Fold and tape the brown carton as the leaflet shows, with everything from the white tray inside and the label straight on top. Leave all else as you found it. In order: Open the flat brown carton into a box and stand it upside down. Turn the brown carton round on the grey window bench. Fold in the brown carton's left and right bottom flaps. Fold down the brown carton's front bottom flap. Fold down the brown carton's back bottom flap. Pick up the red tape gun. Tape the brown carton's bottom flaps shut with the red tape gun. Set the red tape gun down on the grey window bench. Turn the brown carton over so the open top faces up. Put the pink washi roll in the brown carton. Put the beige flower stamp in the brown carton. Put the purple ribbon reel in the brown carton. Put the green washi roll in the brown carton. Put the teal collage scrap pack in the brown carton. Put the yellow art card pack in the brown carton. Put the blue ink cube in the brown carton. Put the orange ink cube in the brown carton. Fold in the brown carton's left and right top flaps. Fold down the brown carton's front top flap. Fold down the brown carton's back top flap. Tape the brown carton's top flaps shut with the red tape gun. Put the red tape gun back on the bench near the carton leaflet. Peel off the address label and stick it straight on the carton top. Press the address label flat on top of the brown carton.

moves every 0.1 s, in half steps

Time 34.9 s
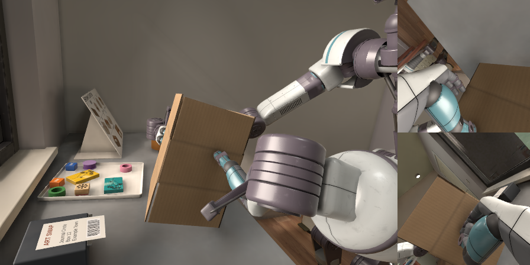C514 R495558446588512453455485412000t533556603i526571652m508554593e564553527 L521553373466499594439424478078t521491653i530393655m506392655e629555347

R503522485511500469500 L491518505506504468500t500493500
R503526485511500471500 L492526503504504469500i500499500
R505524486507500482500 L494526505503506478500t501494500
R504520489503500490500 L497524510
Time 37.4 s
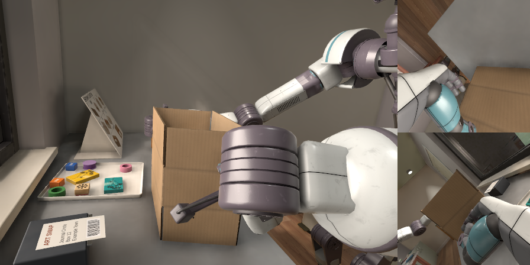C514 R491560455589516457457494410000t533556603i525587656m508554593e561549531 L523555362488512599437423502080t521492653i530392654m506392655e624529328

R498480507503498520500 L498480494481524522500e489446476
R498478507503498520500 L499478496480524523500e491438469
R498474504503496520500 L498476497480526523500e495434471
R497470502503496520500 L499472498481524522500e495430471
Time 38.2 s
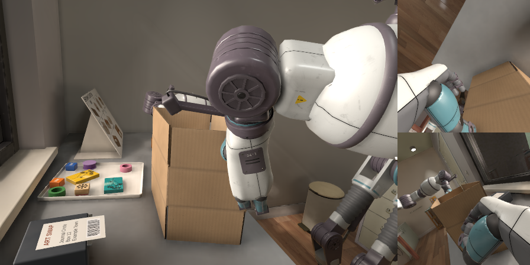C514 R490548456581545461464486408000t533556603i525587656m508554593e558543537 L524545361516539591472414542080t521492653i530392654m506392655e622502318

R499462496503496520500 L499466506481524522500
R499460496504498522500 L498466507481524522500
R499460496504498522500 L498464507481524522500
R499458496503496520500 L499464508481524522500
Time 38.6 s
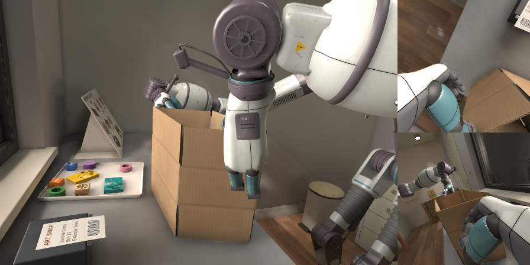C514 R490541455573558465468483407000t533556603i525587656m508554593e557540539 L523538362524554581495418557080t521492653i530392654m506392655e623495316

R499460496503496520500 L500464507481524522500
R499460496503498520500 L500466507481526522500
R499460496504498522500 L500466507481526522500
R500460497501498522500 L499466508481524522500
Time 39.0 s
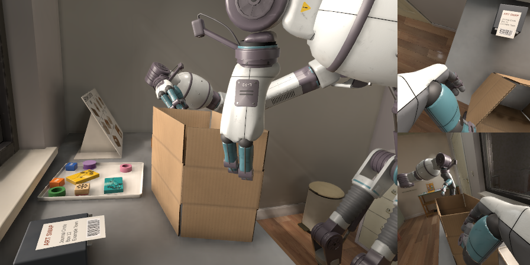C514 R489533454564570468473481405000t533556603i525587656m508554593e555536541 L524532363528569567519428566080t521492653i530392654m506392655e624490314

R500460497501496522500 L499466508481524522500
R499462496503496520500 L502466509481526522500
R498460494504498522500 L503466508481526522500e511472489
R499462496504498522500 L503466508484524522500
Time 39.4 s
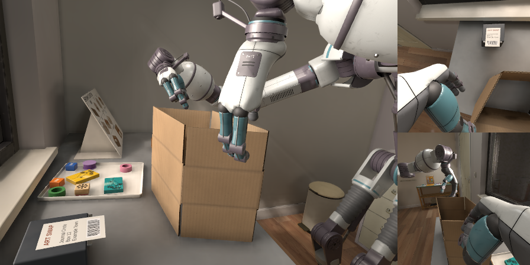C514 R489525453553580471478479405000t533556603i525587656m508554593e553533542 L524525364527582551542442570080t521492653i530392654m506392655e626486312

R502460496503496520500 L502464509484524522500
R502460496503496520500 L502466509481524522500
R501462494503498520500 L502468509481524522500
R499464496503498520500e493476510 L503472508483524521500
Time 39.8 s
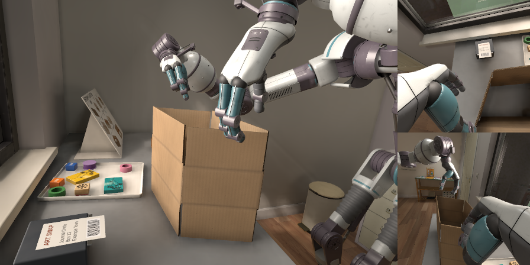C514 R489517453541588474484479404000t533556603i525587656m508554593e551529543 L524518365521591535562460567080t521492653i530392654m506392655e629482310

R500478497503498513500 L502480506490516513500
R500492500 L501492502
hold
hold
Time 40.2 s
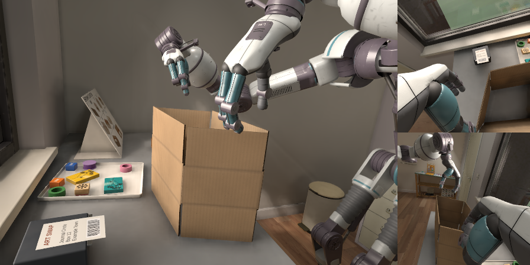C514 R489515452536590475486479403000t533556603i525587656m508554593e550526544 L524516365518594529569467564080t521492653i530392654m506392655e631481309

hold
hold
Rt500500502i500502500
Rt498496521i500513502m500501514
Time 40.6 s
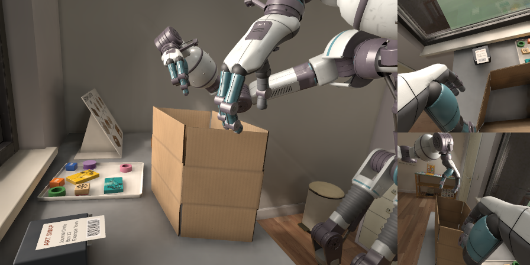C514 R488514452536590475486479403000t533556603i525587656m508554593e550526544 L524516365518594530569467564080t521492653i530392654m506392655e630481309

Rt494474545i502526502m499514539
Rt491446546i504536498m498549555
Rt491437525m498566544
Rt495458506i503516496m499552520
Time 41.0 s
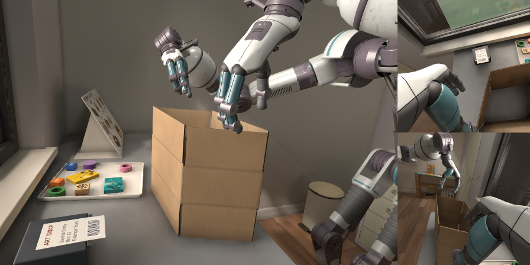C514 R488515452536590475486479403082t524507654i529623655m506597651e550526544 L524516365518594530569467564080t521492653i530392654m506392655e630481309

Rt497479498m500527502
Rm500515499
hold
hold
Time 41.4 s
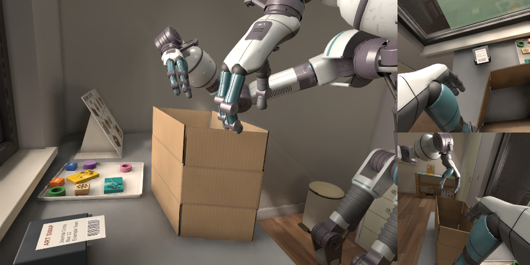C514 R488514452536590475486479403119t521487652i530630654m506629654e550526544 L524516365518594530569467564080t521492653i530392654m506392655e630481309

R492500486502498509500t500503501i500494501m500493500 L504500515493510510500t500496500i500504500m500503500
R486502473503498518500t500507501i500490501m500489500 L506502531486520518500t500492500i500507500m500507500
R485500464503498520500t500510501i500489500m500488500 L508502537481526522500t500489500i500510500m500510500
R483502465504496522500t500511500i500490500m500489500 L507502535481526522500t500489500i500511500m500511500
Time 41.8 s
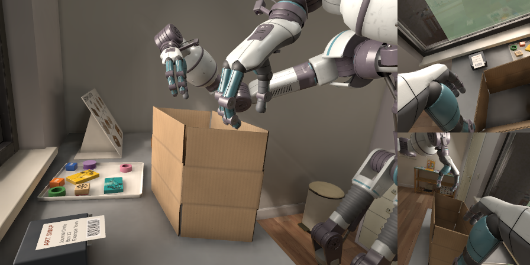C514 R486515448527593477489479403105t521494653i530619655m506620654e549525541 L524516370511597520579480558066t521485653i530399654m506398655e632481308

R482502466504496522500t500510500i500490500m500489500 L508504537483526523500t500489500i500511500m500511500
R482502466504498522500t500510500i500490500m500489500 L508506537483524523500t500491500i500511500m500511500
R484502467503498523500t500511500i500489500m500489500 L510506535481524522500t500492500i500505500m500506500e514502492
R484502467503498523500t500511500i500489500m500489500 L510502535481526522500t500498500i500504500m500505500
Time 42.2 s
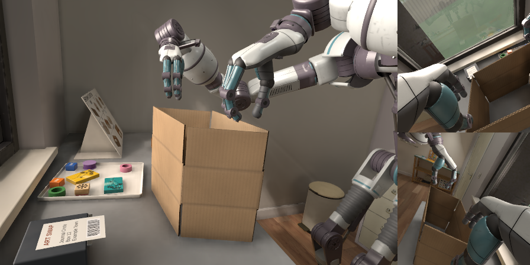C514 R481516441513597480494481402078t521507653i530606654m506606654e547523537 L525517377497600505590501543041t521473653i530412654m506411655e635482307

R483502468503496520500t500511500i500489500m500489500 L510502535484526522500t500498500
R483502468503496520500t500511500i500489500m500489500 L507504532486524521500t500500499
R490502480t500510500i500489500m500489500 L505504519490514513500t500494499i500505499m500503499
R497502492t500509500i500495500m500495500 L500502507t500499500i501500500m500500499
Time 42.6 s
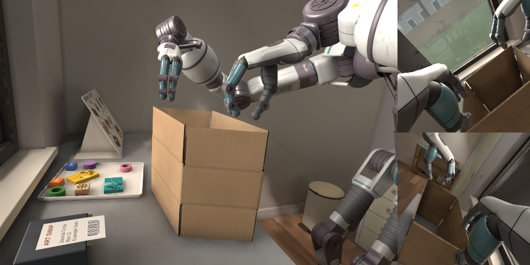C514 R478516435501598483499483402054t521519653i530594655m506593654e546522534 L526518382484599496595517528037t522471653i530414654m506414655e637484306

Rt500509500i500495500m500495500 Lt500498500i500501500m500501499
Rt500501500i500498500m500499500 Lt500501501i500498501m500499501
Rt501509498i500491498m500495499 Lm500499501
R502498499501500502500t500501500i500498500m500499500 L502500499i500499500
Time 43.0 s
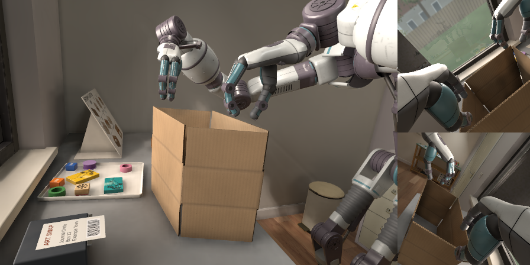C514 R478516435501598482499482402038t521528653i530586654m506587654e546522534 L526518383483598495595517527035t521470653i530414655m506414655e637484306

Rt500501500
R500500500t500508499i500496500m500497500 L502500499
Rt500500501i500501500m500500501
Rm500501500
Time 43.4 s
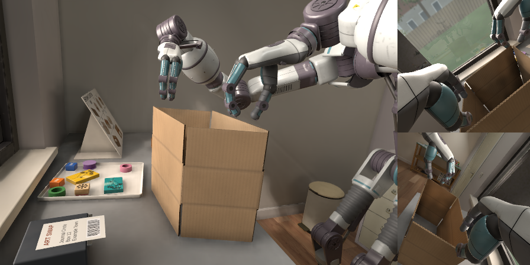C514 R478516435500599483499483401029t522534652i530582654m506584654e546522534 L526518382483598495595517528035t521470653i530414654m506414655e637484306

Rt500496501
Rt500499500
R500504500t500505499i500497500m500496500 L511506504500494500500t500496500i500503500m500504500
R500514500t500506499i500496500 L529516511500484500500t500495500i500505500m500506500
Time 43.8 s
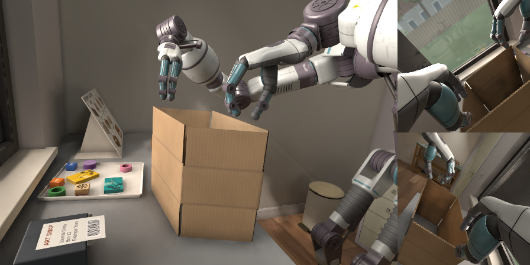C514 R478516435500599483499483401034t522531653i530585654m506586654e546522534 L527518383483598495594517529034t521469653i530414654m506414655e637484306

R500526500t500505500m500496500 L538526516500480500500t500495500e491508505
R500534500t500503500i500496500m500495500 L534534514500482500500t500496500i500505500m500506500e489510509
R500544500t500503500i500496500 L523544510500486500500t500496500i500505500m500506500e492518506
R500552500t500503500i500496500m500496500 L511554504t500496500i500505500m500506500e496524505
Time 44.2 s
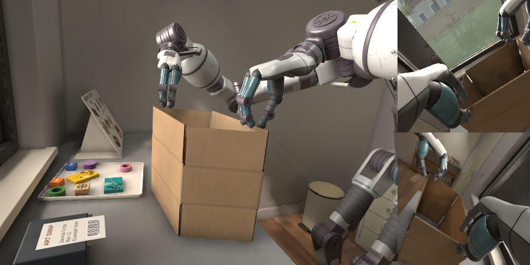C514 R478523435500599483499483401023t522536653i530580654m506579654e547526534 L534525385483598493589518541021t522463653i530421655m506423655e635487307

R499560498t500503500i500496500m500495500 L503560500t500496500i500505500m500506500
R499558498t500503500i500496500 L500560500t500496500i500505500m500506500
R500548500t500499500i500496500m500495500 L500548500t500495500i500505500m500506500
R500524500i500496500m500495500 L500524500t500495500i500505500m500506500
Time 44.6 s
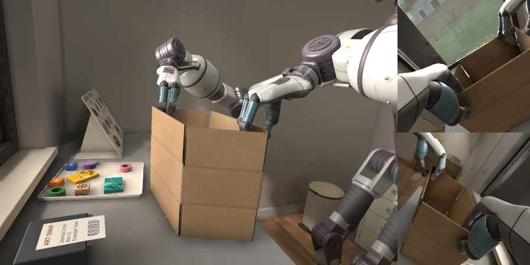C514 R477534435500599483499483401016t522539653i530576654m506575654e550531535 L534536386484598493589518542011t522459653i530427655m506429655e636493307

Ri500496500m500495500 Lt499495500i500505500m500506500
Ri500496500m500495500 Lt499495500i500505500m500504499
Ri500496500m500495500 Lt500497500i500506500m500501499
Ri500495500m500495500 Lt501492497i500505498m500504498
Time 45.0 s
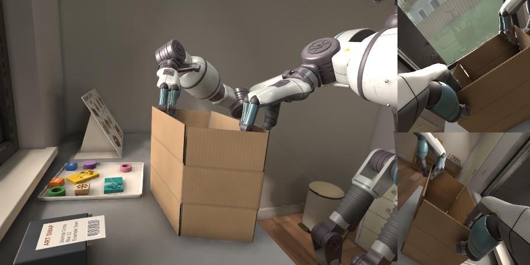C514 R477536435500599483499483401011t522537653i530570655m506568655e551532536 L534537385484598493589518541001t521454654i530433655m506433655e636493307

Ri500495500 Lt502484493i500509495m500507496
Rt500501500i500499500m499500500 Lt502477490i499513493m500510495
Rt500511498i500495498m500498499 Lt502478491
Rt500502500i500499500m500499500 Lt502479492m501509496
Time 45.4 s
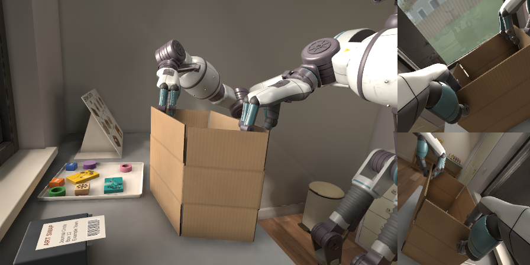C514 R477536435500599483499483401005t522540653i530566654m506565654e550532535 L534538385484598493589518541000t521452652i529434654m505435654e636493307

Rt500503500i500499500
Rt500503500i500499500m500499500
Rt501513497i500493497m500496498
Rt502520493i499488494m500493496 L498498501
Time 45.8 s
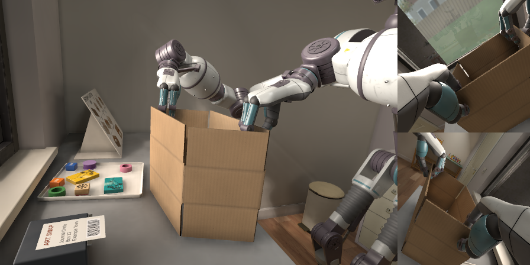C514 R477536435500599483499483401001t522543653i530565654m506564655e550532535 L534538385484598493589518541000t521452652i529434654m506435654e636493307

Rt502520493i499488494
Rt502521493i499487495m501492497
Rm501492496
hold
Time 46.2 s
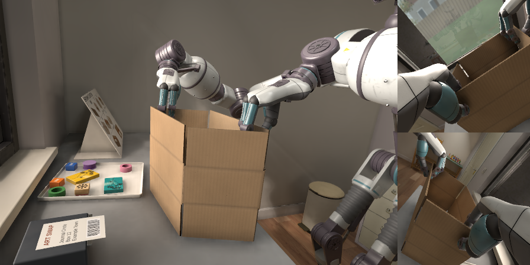C514 R477536435500599483499483401000t521545652i529563654m506563654e550532536 L534537386484598493589518541000t521452652i529434654m506435654e636493307

R503500500499498498500 L500498503
R510492500497486500500 L496492511500506500500
R519486498498474501500 L493486520500514500500
R525486496500468500500 L491488525500516500500e492488503
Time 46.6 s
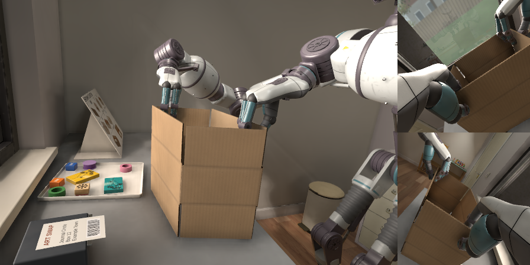C514 R479534435501598482508482402000t521545653i529563654m505563654e550531534 L533536388484598493591517537000t521452652i529434654m506435655e635493308

R529494495502466499500 L491494527500516500500
R532498498500468500500 L489496526500520500500
R536500500500472500500 L487500523500524500500
R543500500502478499500 L483498518501530502500
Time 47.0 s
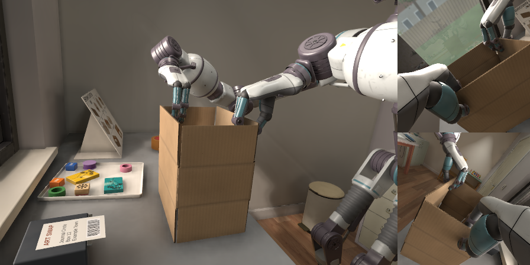C514 R486534435505598483531482406000t521545653i529563654m505563654e549529531 L531535393483599495596517523000t521452652i529434654m506435655e634492308

R550498499502482499500 L483498513503534500500
R556500500499484498500 L482500509503536500500e519488488
R557500499499486498500 L481500512501536502500
R557500499500488497500 L481498515501538502500
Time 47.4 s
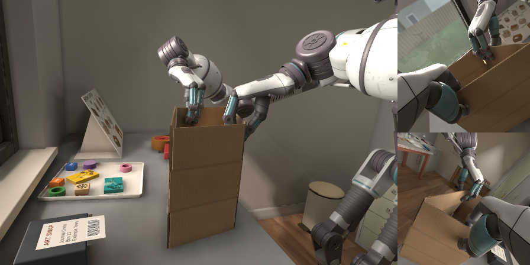C514 R496534435507598484541482410000t521545653i529562654m505564654e550532533 L527535395483599499599517502000t521452652i529434654m506435655e637490306

R556498497499490498500 L484498515501538502500
R554500494 L485500509501538502500
R552500493500502500500 L488500507502538499500
R547498492500512500500e516516528 L487500500502536499500
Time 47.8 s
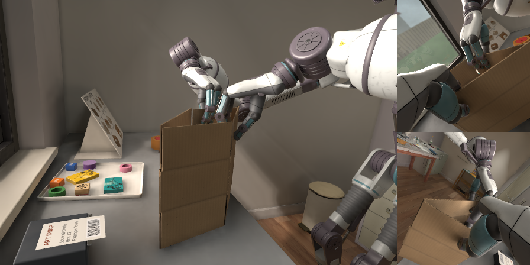C514 R509534434507599484546483413000t521544653i529562653m505564654e553536536 L524535398484599504594517471000t521453652i529434654m506435654e638488306

R539498495499522498500 L485498494503532500500
R534500494498530497500 L484498492501528502500
R526500495498534497500 L484498489501526502500e500490500
R519500495497538500500 L486500485503522500500i500511496e500488500
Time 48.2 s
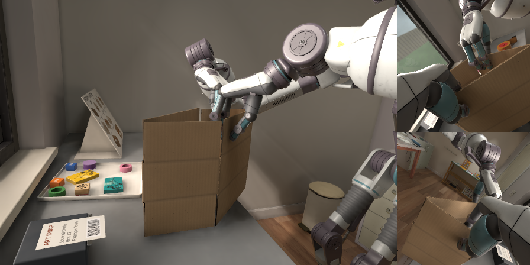C514 R515533434505599484531483406000t521543653i529562653m505562654e558540544 L521535396485599508587517453000t520453652i529435653m506435655e639486305

R516500495497540500500 L485500481502518499500
R516500498497538500500 L486502475500518500500
R514498502498538501500 L485498477500518500500
R514498502498538501500 L485500477500516500500
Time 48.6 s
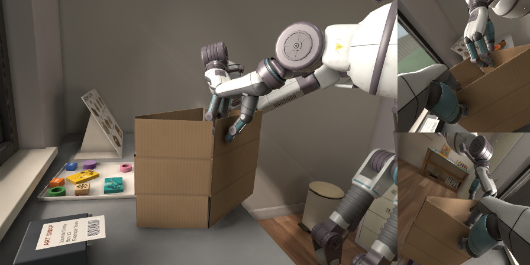C514 R519533433500598483500483402000t521544653i529563654m505563654e562543550 L518535391486598511578517440000t521453652i529435654m506434655e639486305

R516500501500538500500 L486502478500516500500
R514498502500538500500 L485500477500516500500
R514498499498538501500 L485498477500516500500
R516500498498538501500 L483500478500516500500e483502508
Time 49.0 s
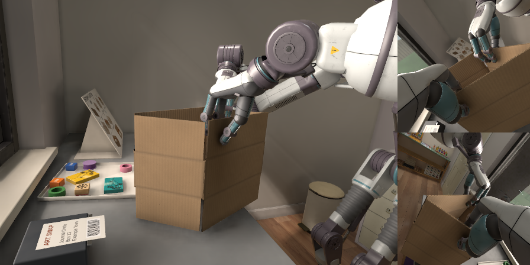C514 R521533433495598483473483405000t521544653i529563654m505563654e566545554 L515535386488598512570518431000t521453652i529435654m506434655e637488306

R518502497500536500500 L480500480500518500500
R516500495500536500500 L475500484500518500500
R514498492500538500500 L473500485500516500500
R515500491500538500500 L470502488500516500500
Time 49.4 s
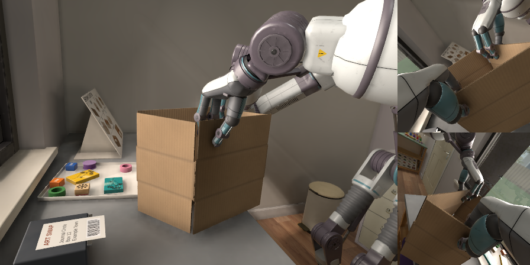C514 R525534432491598485448483416000t521544653i529563654m505563654e567549552 L510535383489598514560518422000t521453652i529435654m506434655e632490309

R517500489500538500500 L469500489500518500500
R519500488501538502500 L467500490500518500500
R519500488501538502500 L465500491498516501500
R517500489500536500500 L465502491498516501500
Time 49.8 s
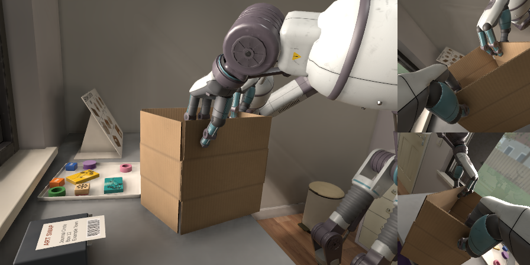C514 R528534430487598488427483434000t521544653i529563654m505563654e568552545 L503535380491598516549518415000t521453652i529435654m506434655e624492314

R517500489500536500500 L467502490500516500500e458498530
R517502487501538502500 L467502490500516500500t504478492m501510494
R517502487503538500500 L467502490498516501500
R517506487503538500500 L467508493497518500500
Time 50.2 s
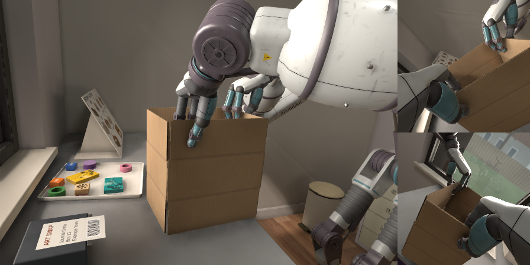C514 R531534428485598491412482457000t521544653i529563654m505562654e568555535 L496536378493598517538518409000t521453652i529435654m506434655e615493321

R517508487503534500500 L468508494499516498500
R513506490502522499500 L479506499500510500500
R505502496
L500498500
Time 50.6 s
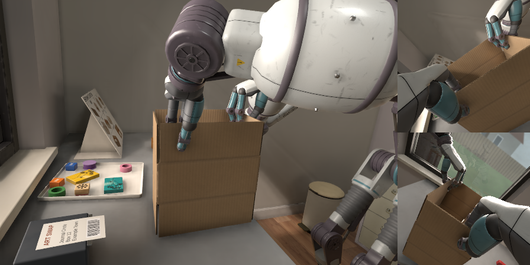C514 R533535426484599494405483472000t521545653i529563654m505562654e567557526 L492537377495598517530518406000t521453652i529435654m506434654e608493327

R501500502501500502500
Rt502521491m501494497
hold
hold
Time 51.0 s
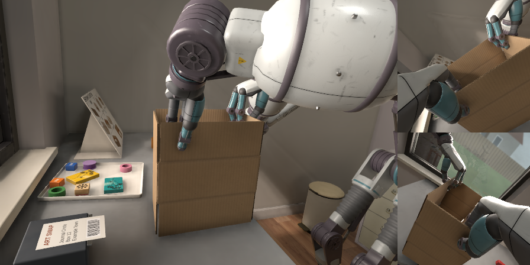C514 R534535427483598495406483472000t521545652i529563654m506562654e567557527 L492537377495598517531518406000t521453652i529435654m506434654e608493327

hold
R497498500500496500500 L507498502
R494498499500492500500 L512498503498498501500
L510500503
